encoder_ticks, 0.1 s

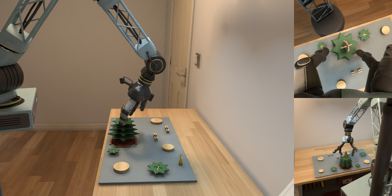R joints 34 33 23 111 -1 61 -63, 556 -88 147, -34 27 -90, 62 78 1, 85, tips 0 -56 176, 30 124 157, 0 53 178, -30 122 160. Torso joints 553. Camera 265 -1040 529, 36 89 -29, 93 -37 3
2429,2428,2307,3313,2038,2739,1334,85,0,-56,176,30,124,157,0,53,178,-30,122,160,553

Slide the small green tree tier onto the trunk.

2449,2449,2295,3257,2001,2792,1281,76,0,-51,176,30,124,158,0,48,178,-30,125,157,553
